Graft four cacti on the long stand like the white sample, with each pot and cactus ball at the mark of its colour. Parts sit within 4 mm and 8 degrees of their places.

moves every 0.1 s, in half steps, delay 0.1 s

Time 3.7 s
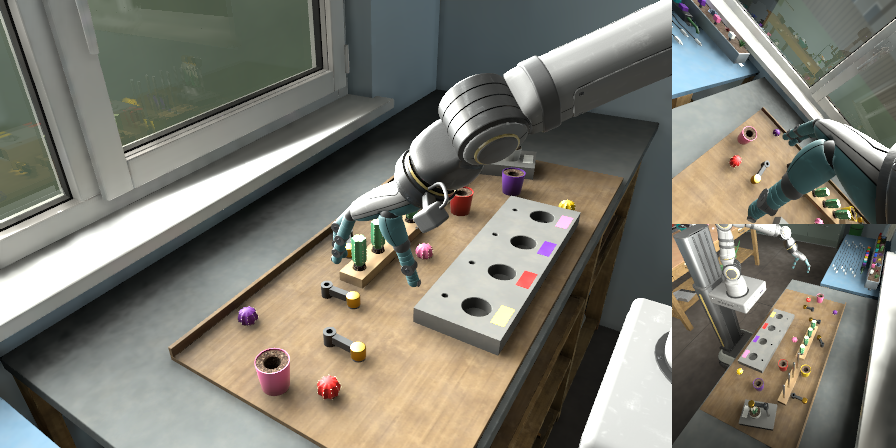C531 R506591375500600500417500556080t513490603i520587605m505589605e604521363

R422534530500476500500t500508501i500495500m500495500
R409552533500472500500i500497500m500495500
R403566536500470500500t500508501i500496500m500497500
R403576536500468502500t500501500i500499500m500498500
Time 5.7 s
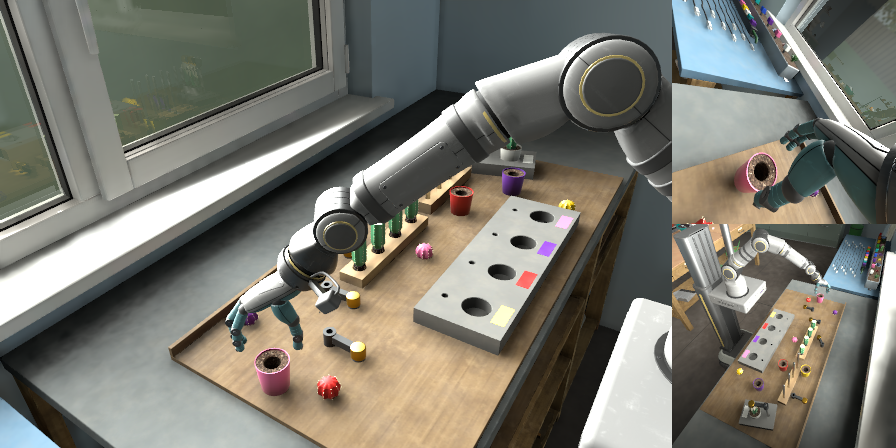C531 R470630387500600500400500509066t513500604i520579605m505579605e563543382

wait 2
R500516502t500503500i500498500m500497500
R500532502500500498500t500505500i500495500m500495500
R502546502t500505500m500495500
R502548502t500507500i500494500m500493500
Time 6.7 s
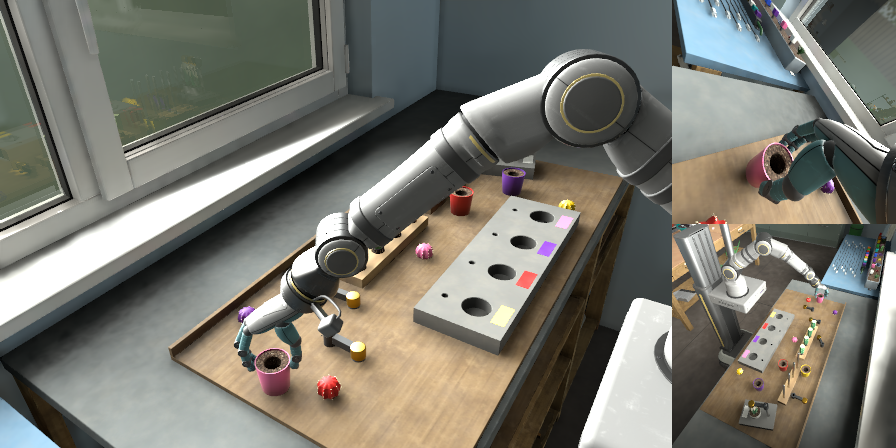C531 R470640387501600500400501509046t513510605i520569606m505569605e560547382

Rt501511499i500494500m500494499
Rt501510499i500493500m500494499
Rt501510499i499493499m500494499
Rm500494499
hold
R502496502
R502484502500502500500
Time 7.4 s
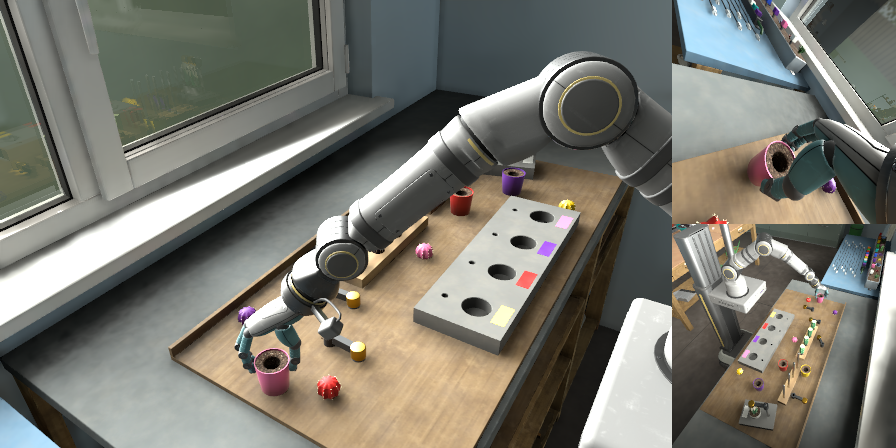C531 R470640387501600500400501509042t513513605i520567605m505567605e560547382

R505470505500506500500
R520450516500514500500
R539436531500524500500
R567434552500534500500
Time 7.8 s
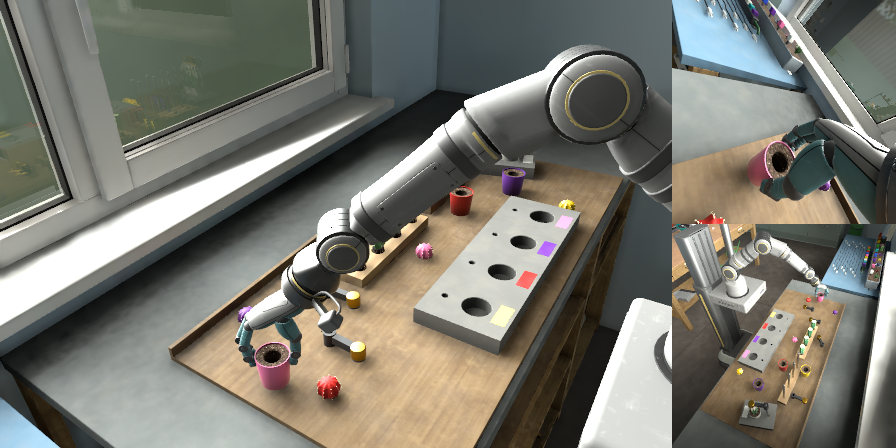C531 R471637388501600500401501512042t513512605i520567605m505566605e561545381

R589440568500540500500
R604452579500544500500
R611460584500544500500
R613470586502544500500
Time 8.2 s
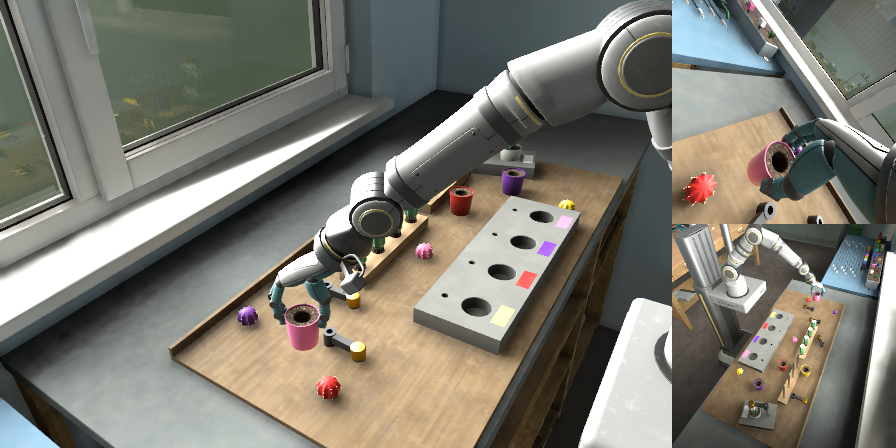C531 R484627398500600500405500533042t513512605i520567605m505566605e571534376

R613474588502546500500
R613480588500546498500
R614482589500546498500
R614486589500544498500
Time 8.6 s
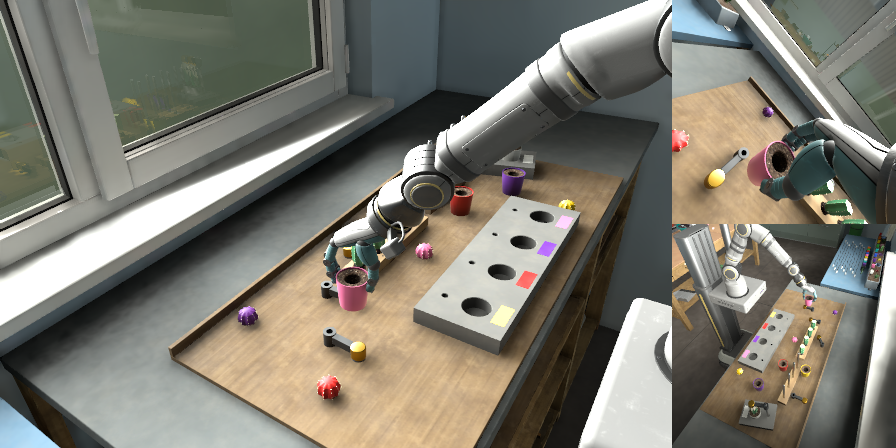C531 R502622412500600500417500556042t513512605i520567605m505566605e581527372

R614488589500544500500
R613490588500544500500
R616492589500546500500
R613494588502546498500
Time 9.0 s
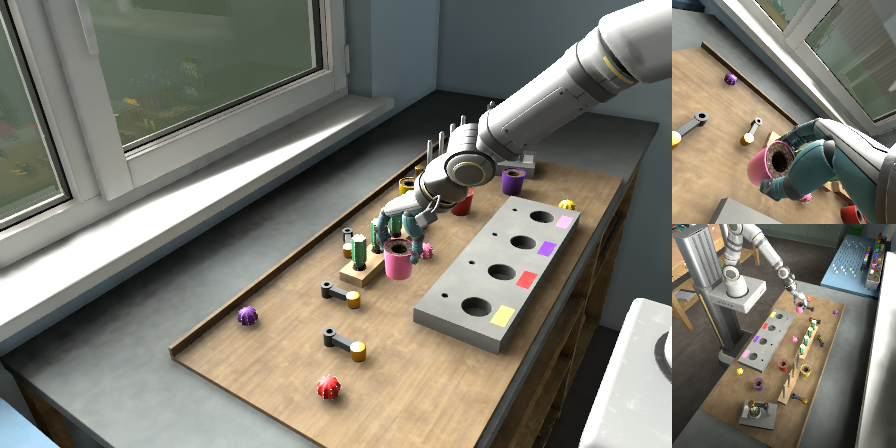C531 R521620427500600500434500575042t513512605i520567605m505566605e589524371

R614496589502546498500
R613496588502544498500
R614498589500544500500
R614500589500544500500
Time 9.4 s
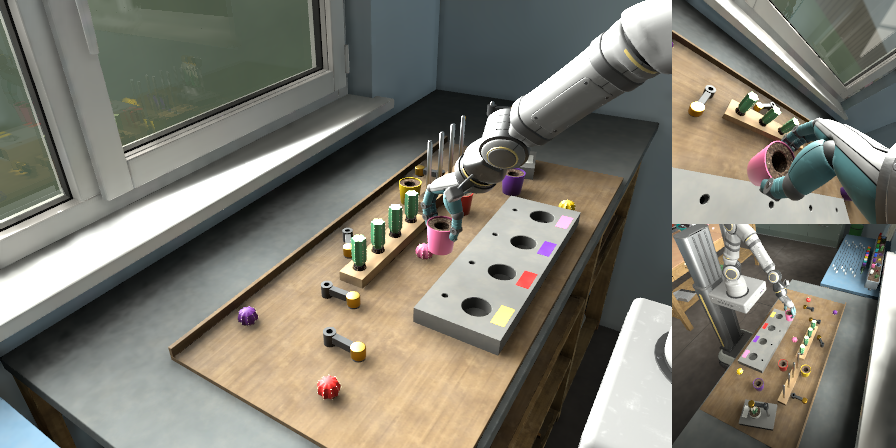C531 R540619441500600500456500590042t513512605i520567605m505566605e592523371

R614502589500546500500
R614504589502546498500
R614504589502546498500
R613508588502544498500
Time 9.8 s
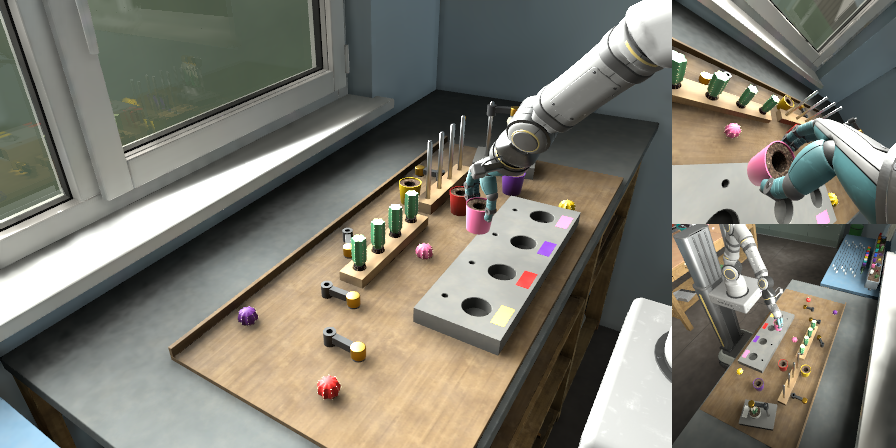C531 R559619456500600500481500598042t513512605i520567605m505566605e592524375

R613510588500544500500
R613516588500544500500
R611520586500544500500
R604528579502542500500
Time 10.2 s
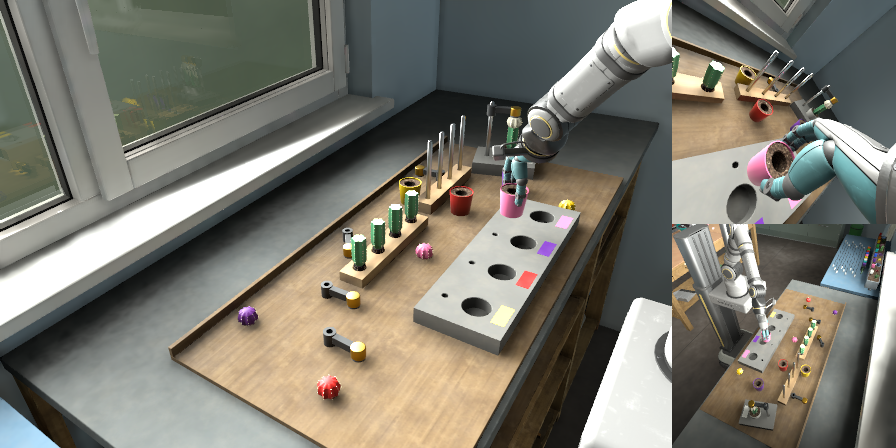C531 R578621471500600500507500600042t513512605i520567605m505566605e589527383

R591536569502538500500
R567540552502530500500
R541538533500522500500
R520526516500514500500t500511498
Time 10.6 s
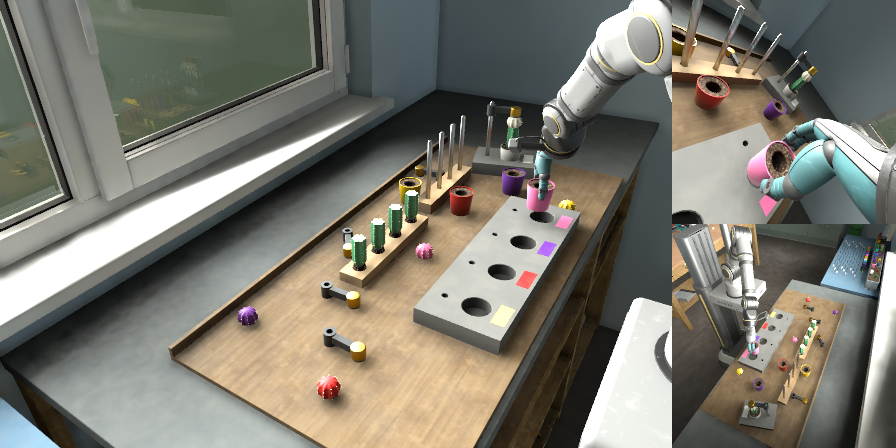C531 R594627483500600500529500596042t513512605i520567605m505566605e586533394

hold
hold
hold
hold
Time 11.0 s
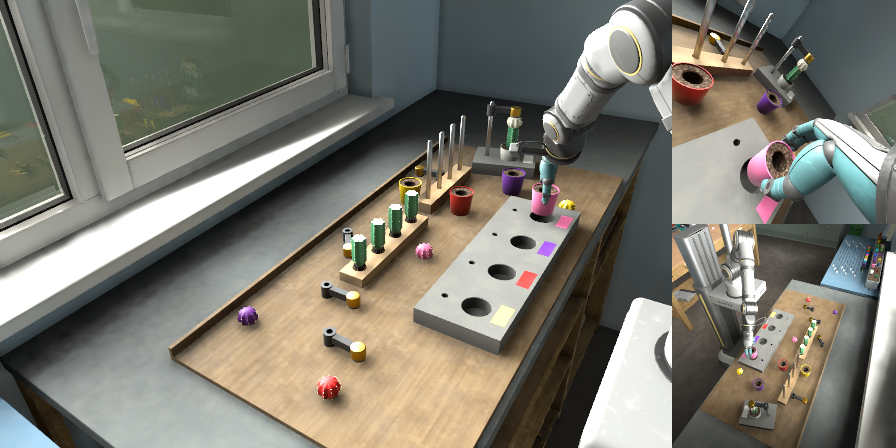C531 R597630485500600500535500594042t512512604i520567605m505566605e585536397

hold
R498500500
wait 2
R499508496
R499514494500500498500
R499524494
R497528496
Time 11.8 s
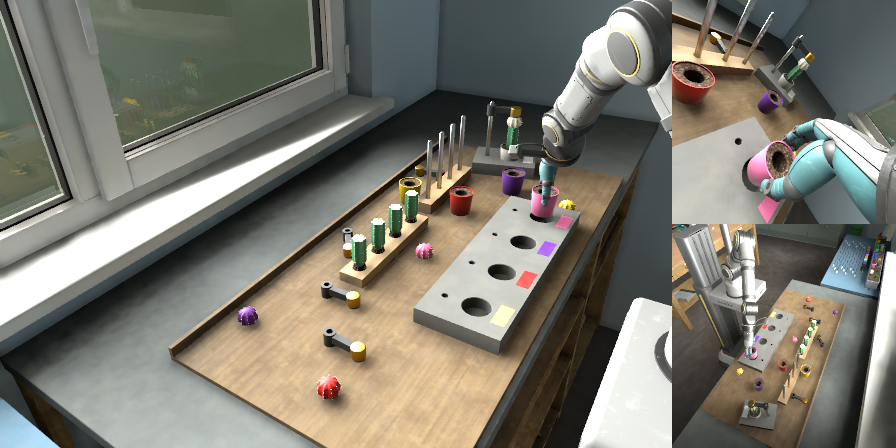C531 R596631485500600500535500594042t512512604i520567605m505566605e584536398

R498532500
R500532500
R500524500
R500518500
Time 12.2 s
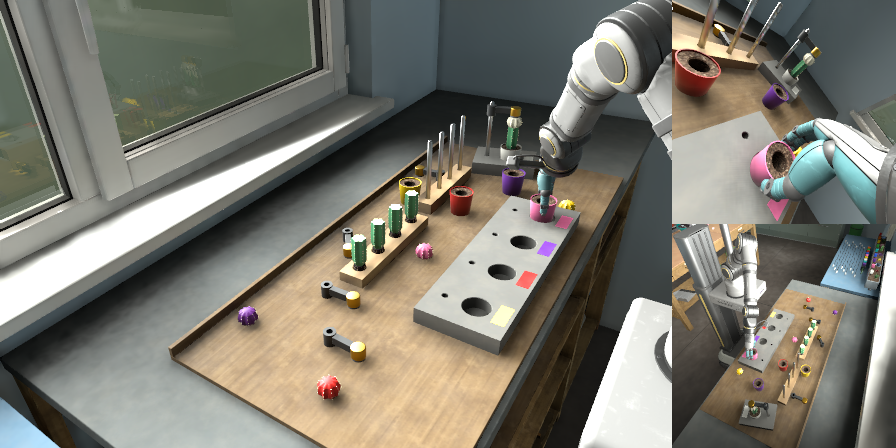C531 R596636484501600500535500594042t512512604i520567605m505566605e582539400

hold
hold
hold
Rt501508499i500496500m500496499
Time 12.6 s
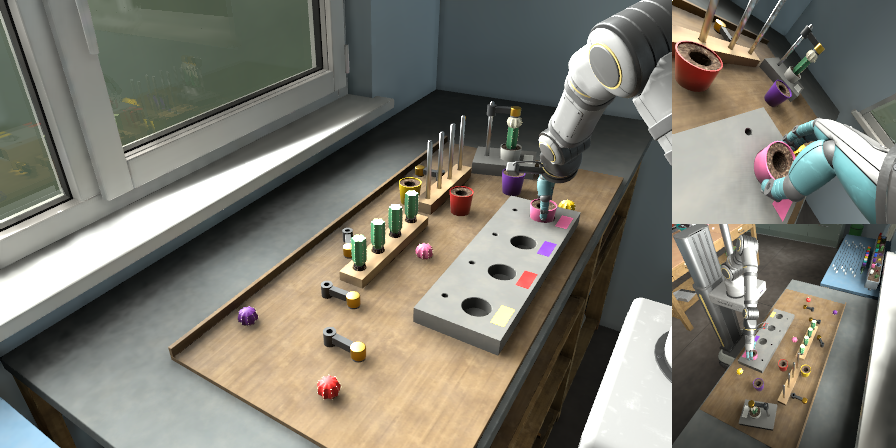C531 R596638484501600500535500594041t512513604i520567605m505566605e581540401

Rt500503500i500499500m500499500
R498498500t500499500i500501500m500501500
Ri500501500m500501500
R498496500t500498500i500502500m500502500
R500494500t500499500i499500500m500500499
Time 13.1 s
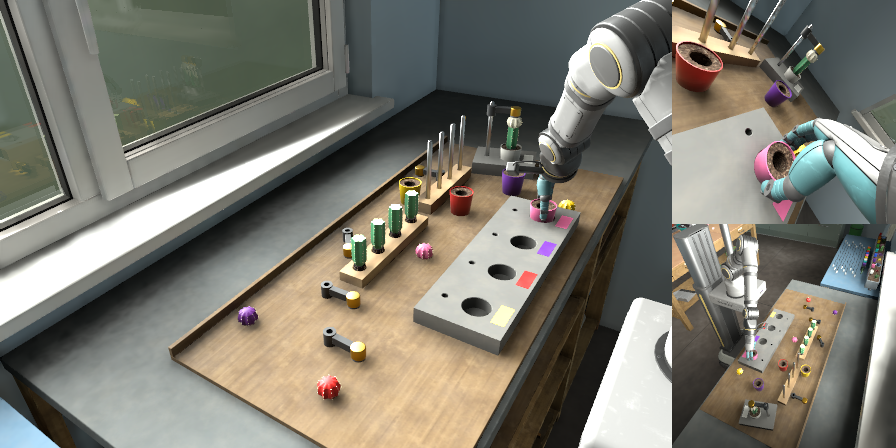C531 R596638484501600500535500594044t512511604i520569605m505568605e581540401

R500480500t500496500i500503500m500503500
R499466504500498500500t501491500i500508500m500508500
R498452529500494500500t501490500i501509500m500509500
R496448560500488500500m500507500
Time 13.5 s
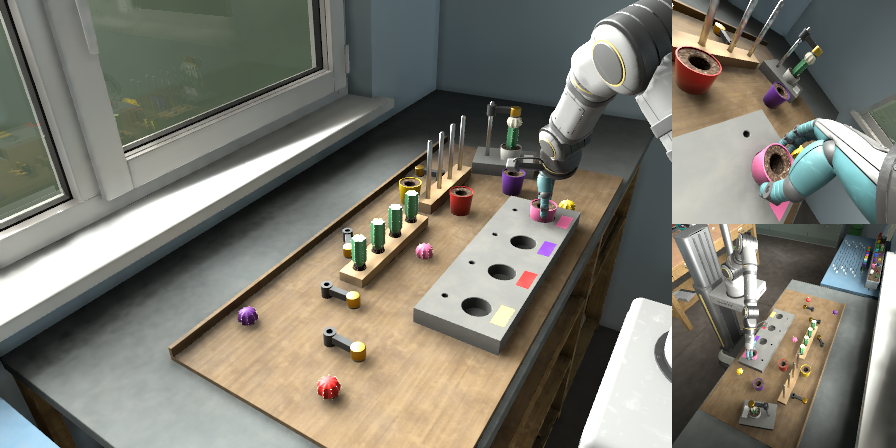C531 R596636484501600500535500594052t512507604i520573605m505572605e582538399

R494456593500482500500i500502500
R492470614500478502500
R491482626500476502500
R491492630500478502500
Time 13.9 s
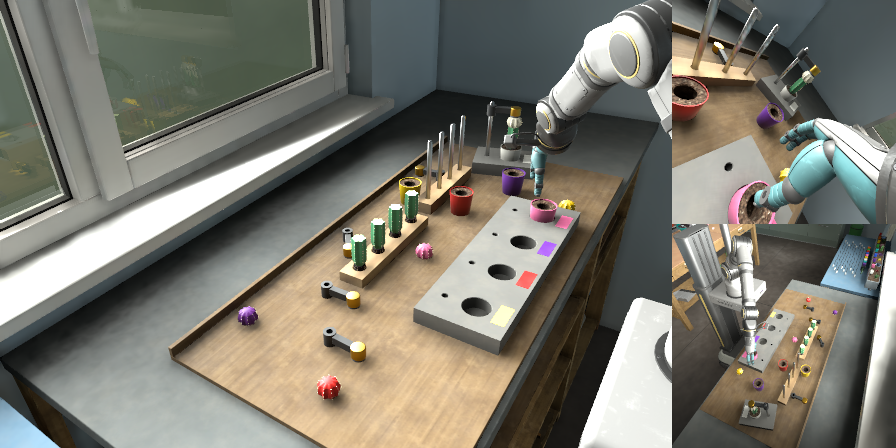C531 R595628497501600500526500597065t512500604i520578605m505579605e589539405

R490500624502478502500
R492506612502480502500
R493512587502484502500
R496516560502490502500
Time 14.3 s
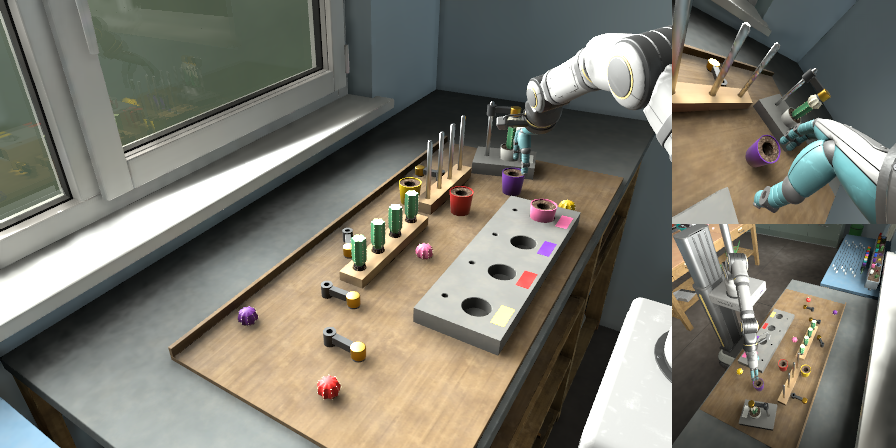C531 R593628518501600500514500599066t512500604i520578605m505579605e596552418

R496514533502494502500
hold
hold
hold
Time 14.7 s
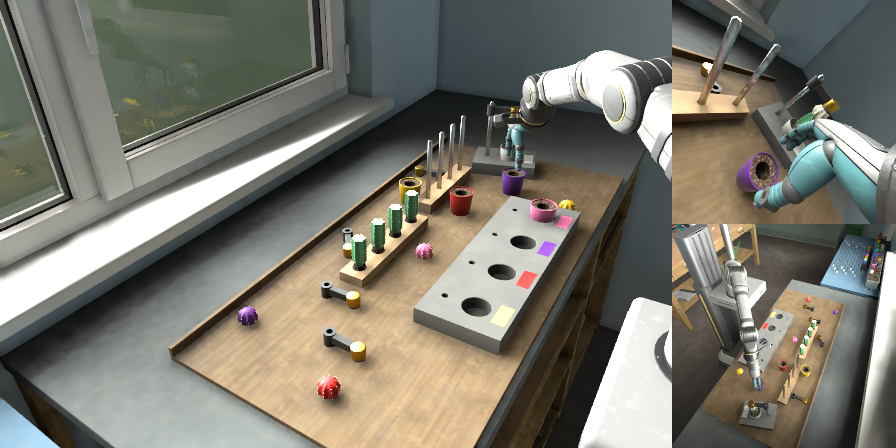C531 R593630526500600500509500600066t512500604i520578605m505579605e599562424

hold
R500516502t500506500i500495500m500495500
R502532502
R502546502t500506500m500495500
R502548500t500507500i500494500m500493500
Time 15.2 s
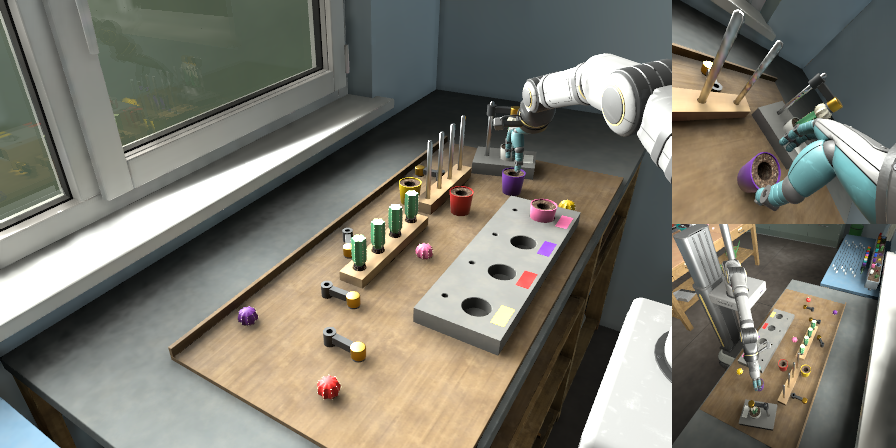C531 R593632526500600501509499600058t513504604i520575605m505575605e599563424

R500542500i500490500m500490500
R500530500t500505500i500495500m500495500
R500518500t500505500i500495500
Rt500503500i500499500m500499500
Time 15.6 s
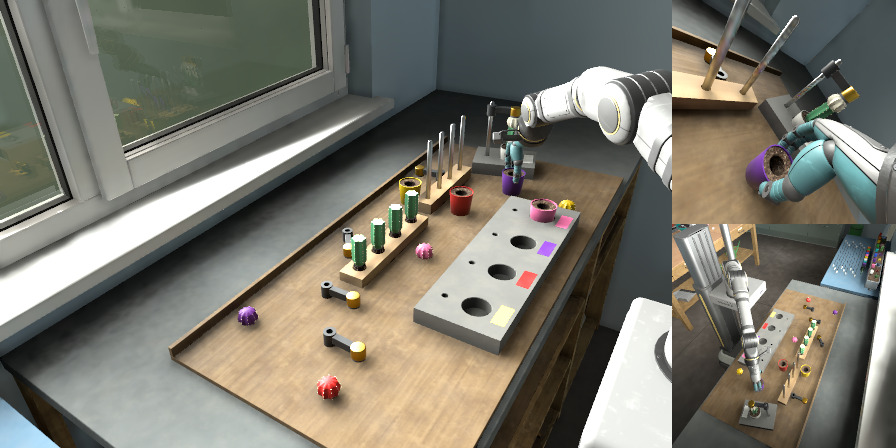C531 R593639526500600501509499600045t513509604i520567606m505567605e599567425

Rt501507500i500498500m500497500
Rt501511499i500496499m500495499
Rm500495499
Rt501512499i499494500m500493499
Ri499494500
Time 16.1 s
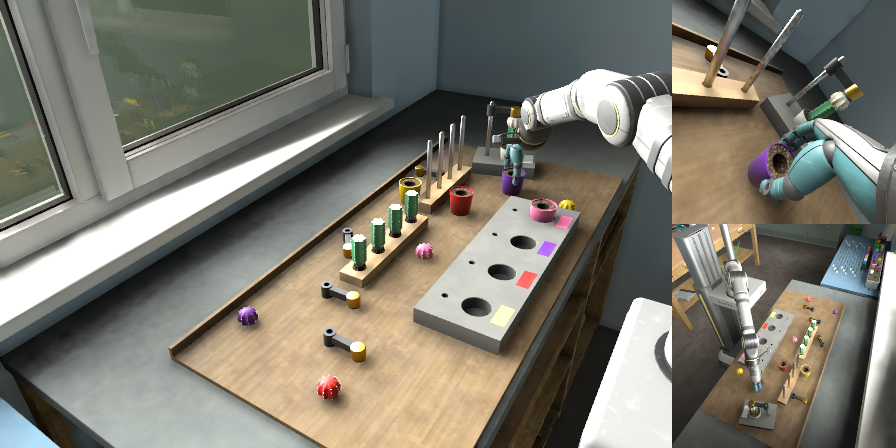C531 R593640526500600501509499600042t513512604i520566605m505566605e599567426

R500498500
R500488500t500511499
R498472498498498500500
R490448490500492500500
R479432476500486500500
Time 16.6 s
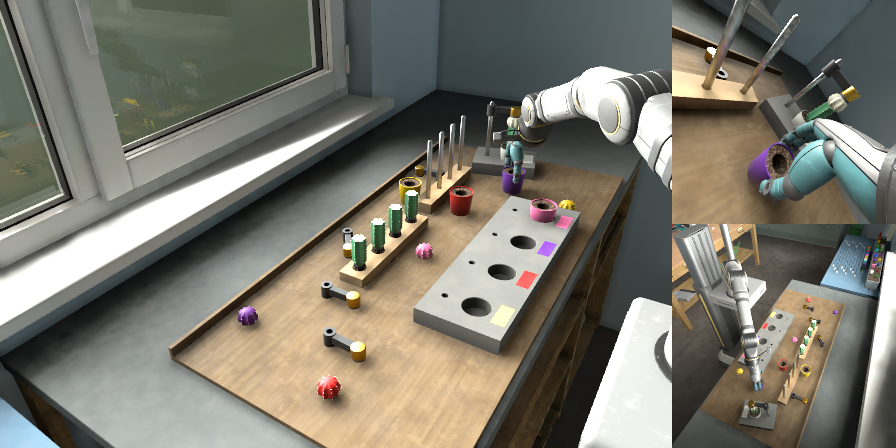C531 R593638526500600500508500600042t513511605i520566606m505566605e599566425

R461428449500480500500
R448436425500476500500
R442450403500474500500
R444466391500474500500
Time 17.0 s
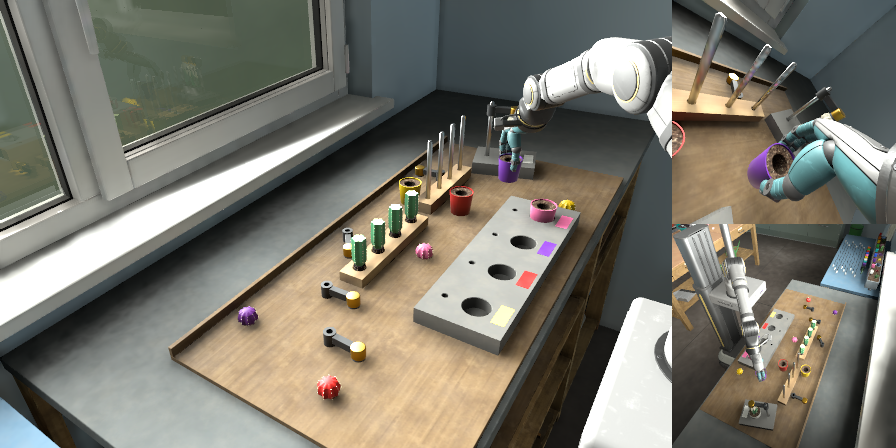C531 R587627517500600501497499600042t513511605i520566606m505566605e599554420

R450482382498474500500
R459492376498474498500
R471500373498474498500
R478506372498474500500
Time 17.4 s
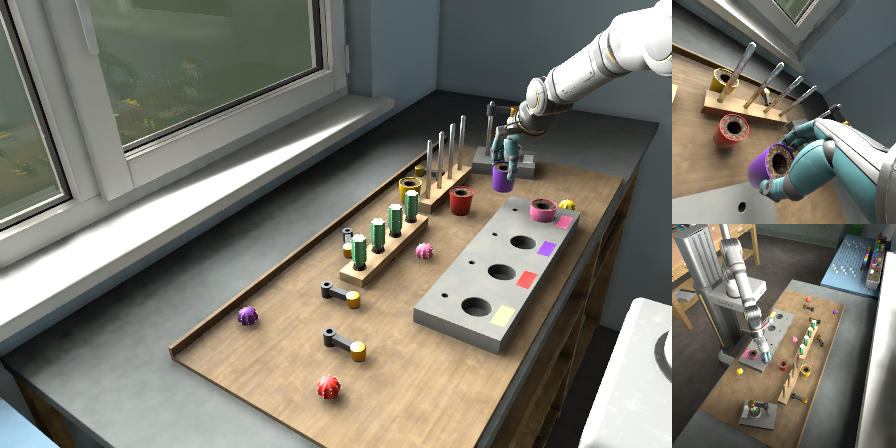C531 R579624498500600501482499598042t513511605i520566606m505566605e600538408

R491512371498476500500
R499516372498476500500
R509520380498476500500
R516524395498478500500
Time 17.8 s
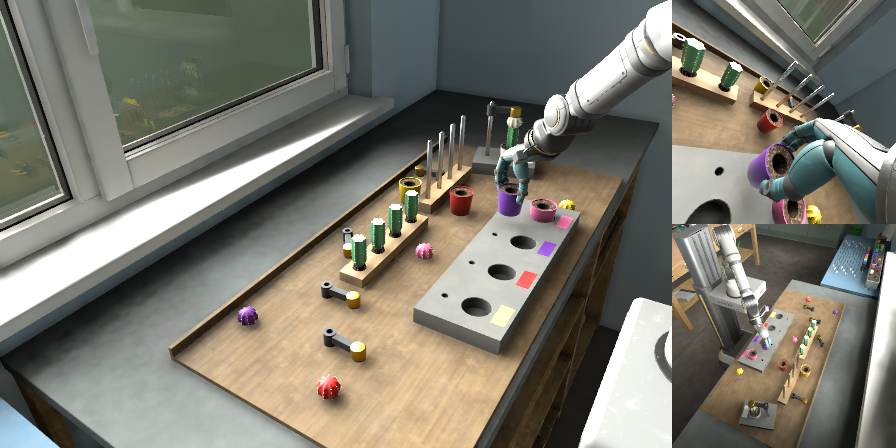C531 R577626476500600501468499595042t513511605i520566606m505566605e605529396

R517526421498482500500
R514526446500486500500
R507518472
hold
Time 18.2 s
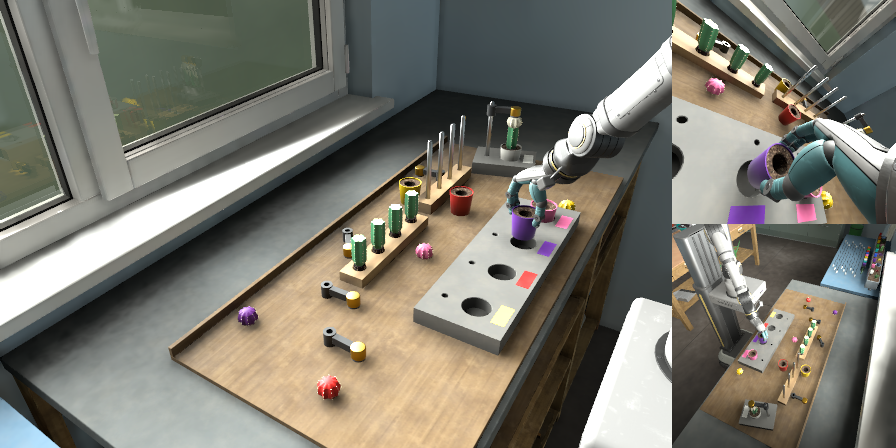C531 R580630463500600501459499591042t513511605i520566606m505566605e613526390

hold
R500500500498500500500
hold
hold
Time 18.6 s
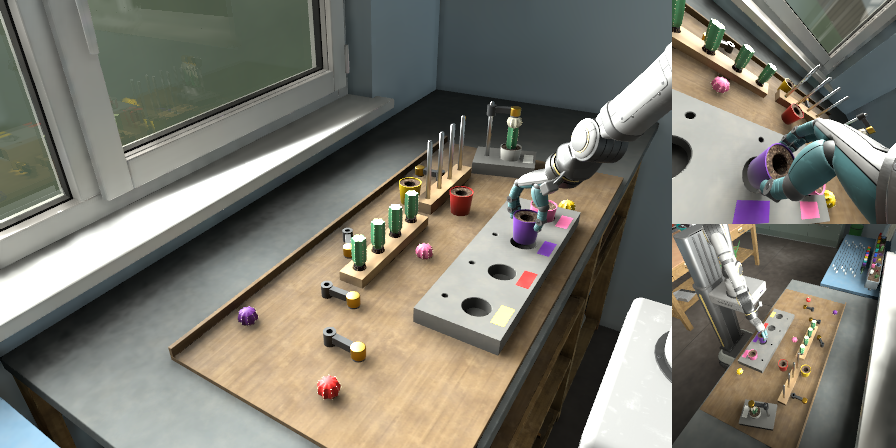C531 R580631462500600500458500591042t513511605i520566606m505566605e615527390

hold
R498506502498500498500
R496514503
R496522503498500498500
R498528502
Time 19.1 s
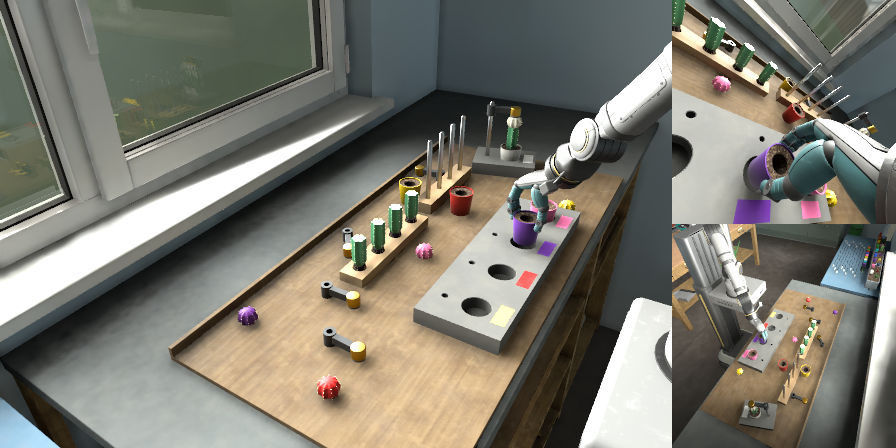C531 R580632462500600499458501591042t513511605i520566606m505566605e614527391

R500530500
R500528500
R500522500
R500514502
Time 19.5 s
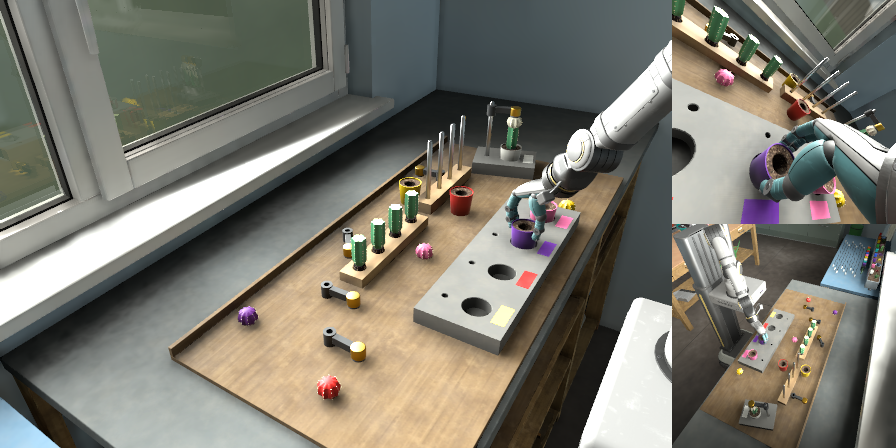C531 R580636462500600499458501591042t513511605i520566606m505566605e614529395

R498508500
R498504500
hold
hold
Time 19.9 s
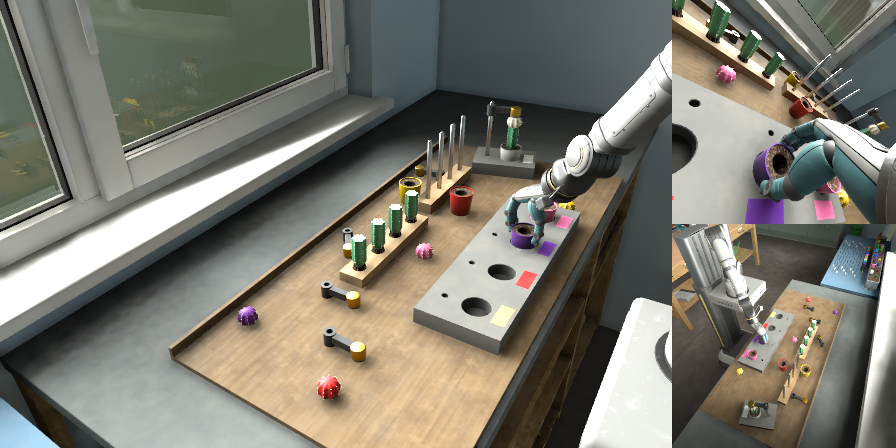C531 R580638462500600499458501591042t512511605i520566606m505566605e614529396

Rt501509499i499496499m500496499
R500500500t500503500i500499500m500499500
Rt500499500i500501500m500501500
Rt500499500i500502500m500501500
R498498500t500498500i500502500m500502500
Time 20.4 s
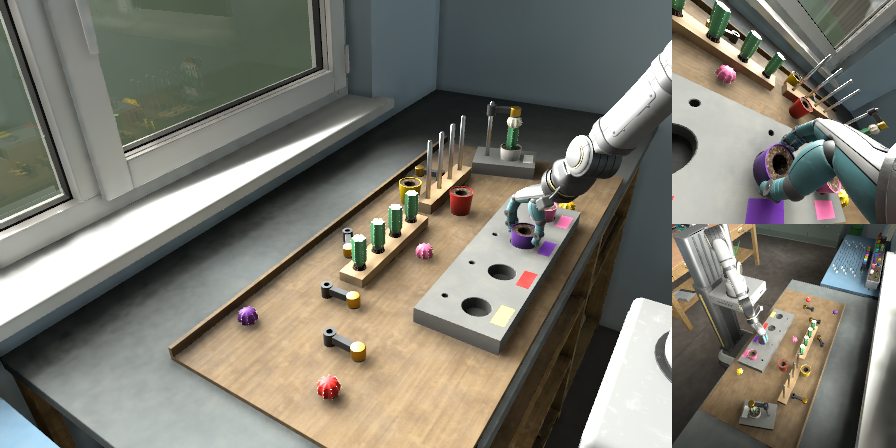C531 R580638462500600499458501591044t512510605i520566606m505567605e614529396

R498492500t500498500i500503500m500503500
R498480502t500495500i500506500m500506500
R496464503i500506500
R479446506t500498500i500504500
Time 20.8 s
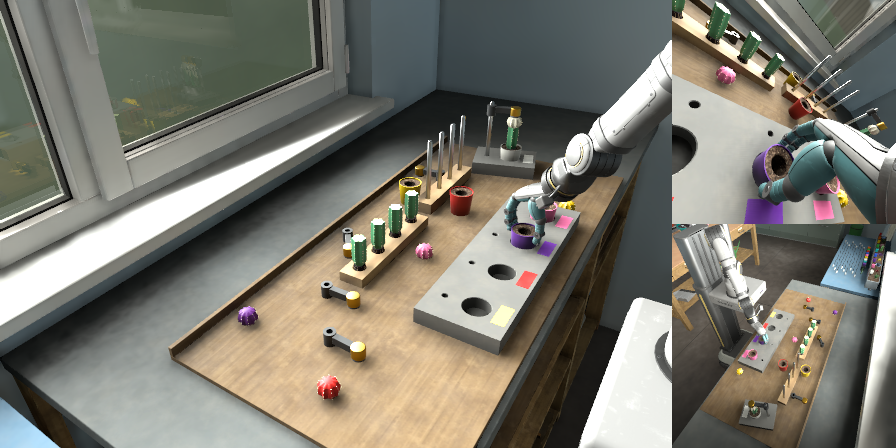C531 R580637462500600499458501591050t512507605i520570606m505570605e614529395

R458432513t500503500i500497500m500496500
R426434519t500505500
R401444526i500496500m500495500
R383460529t500504500i500496500m500497500
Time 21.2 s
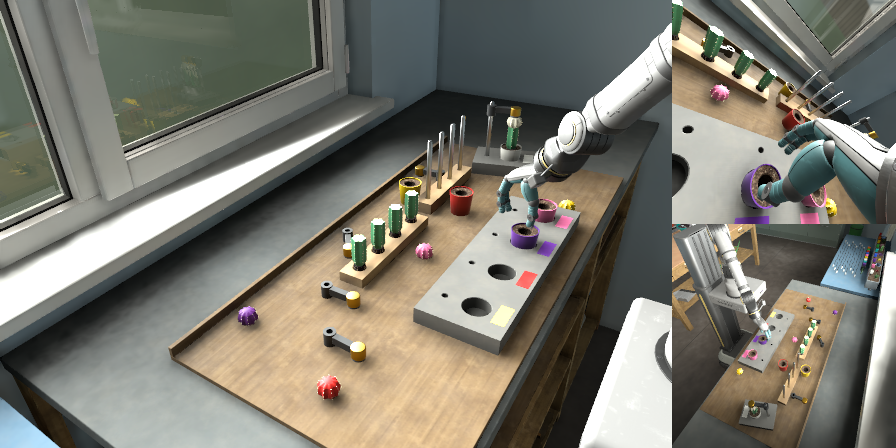C531 R575627464500600499458501591050t512507605i520571606m505570606e609526390

R376470533t500501500i500499500e429514514
R374478533t501506499i500497499m500497499
R374486533t501500500i500499500m500499500
R372492532t500504500i500497500m500497500
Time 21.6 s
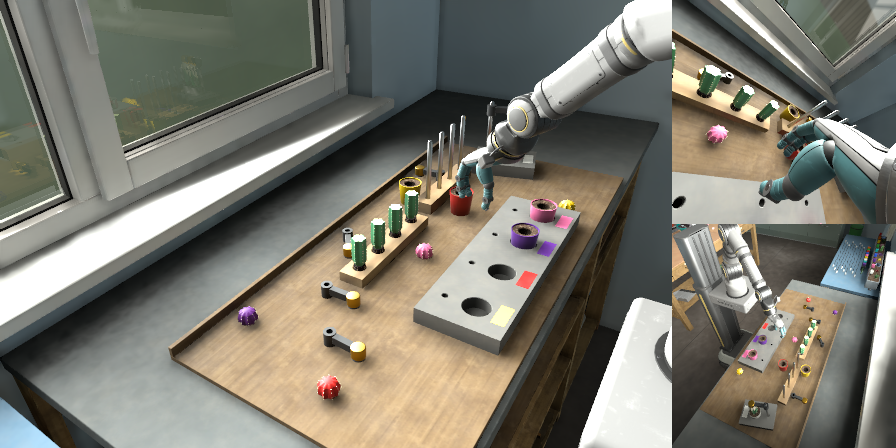C531 R555622469501600498458502591043t513511605i520568605m505567605e597528391

R374496531502500502500t500499500i500500501m500501500
R382500530m500501500
R393506527t500499500i500501500
R416512521
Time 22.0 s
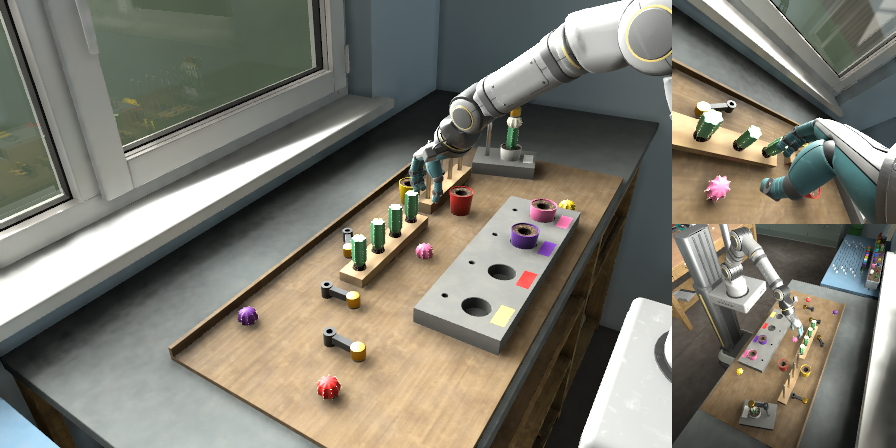C531 R534620474500600499458501591041t513512604i520567606m505566605e585534396

R442518516
R469514508
hold
hold
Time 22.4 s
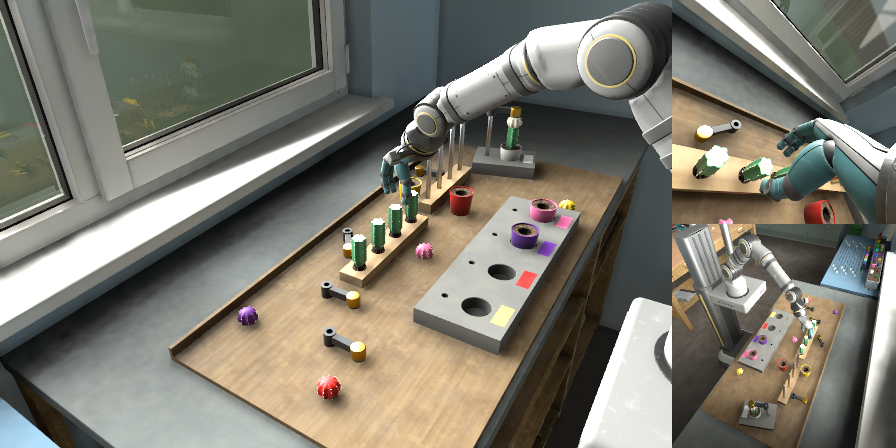C531 R522623477500600499458501591042t513512604i520567606m505567605e578540399

hold
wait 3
R502500502
hold
hold
